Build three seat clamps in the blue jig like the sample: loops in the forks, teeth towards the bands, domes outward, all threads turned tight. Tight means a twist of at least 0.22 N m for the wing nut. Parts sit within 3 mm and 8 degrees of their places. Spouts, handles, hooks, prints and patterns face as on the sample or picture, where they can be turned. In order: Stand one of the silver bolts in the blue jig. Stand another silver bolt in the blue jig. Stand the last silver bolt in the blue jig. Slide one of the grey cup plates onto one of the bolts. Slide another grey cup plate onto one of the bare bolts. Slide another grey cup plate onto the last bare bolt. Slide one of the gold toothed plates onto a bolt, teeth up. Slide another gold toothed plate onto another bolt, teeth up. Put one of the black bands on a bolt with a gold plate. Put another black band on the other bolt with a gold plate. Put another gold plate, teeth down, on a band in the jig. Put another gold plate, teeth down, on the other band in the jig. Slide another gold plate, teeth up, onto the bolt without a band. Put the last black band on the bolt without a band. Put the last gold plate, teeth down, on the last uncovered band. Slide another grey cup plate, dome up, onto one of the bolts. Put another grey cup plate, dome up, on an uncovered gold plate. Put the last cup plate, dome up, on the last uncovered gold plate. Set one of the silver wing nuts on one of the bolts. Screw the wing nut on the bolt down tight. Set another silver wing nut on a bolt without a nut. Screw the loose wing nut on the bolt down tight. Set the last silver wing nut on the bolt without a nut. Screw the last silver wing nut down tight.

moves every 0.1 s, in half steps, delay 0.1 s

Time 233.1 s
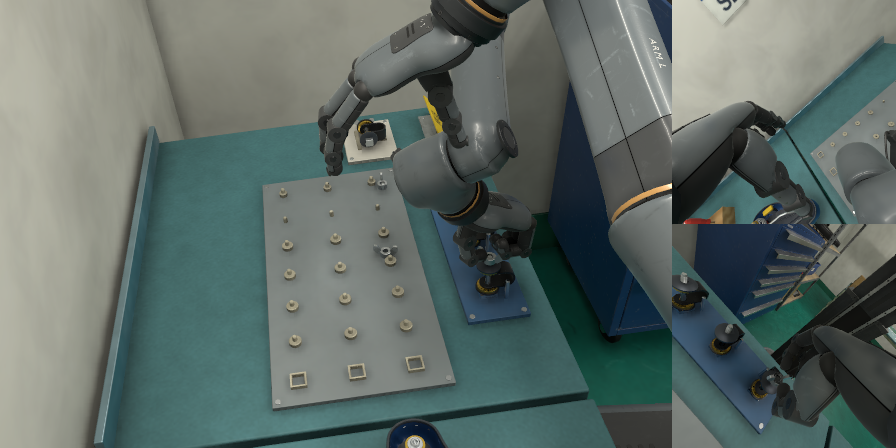C542 R537667415498600499596502529008t517529607i525564609m506543574r487540566e545594485 L506594385500600500600500499096t517513622i529394623m506393625r482393621e555584305

R495506503499618498500e550526580
R496502505499618498500
R497498502499618498500
R498500501499620498500
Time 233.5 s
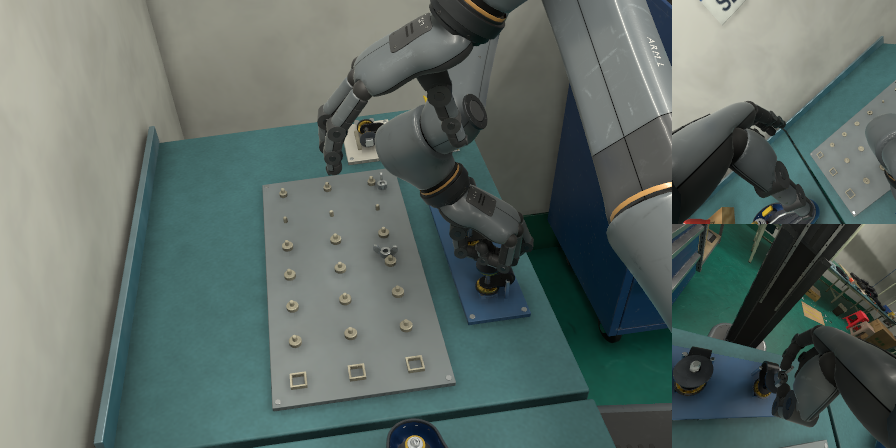C542 R536669416498600499591501458008t517529607i526564609m506543574r487540566e554597497 L505594386500600500600500498096t517513622i529394623m506393625r482393621e554584305

R498500501500620500500t501499500
R498498504498618501500
R499498503497614499500
R501500502497608499500i500500501
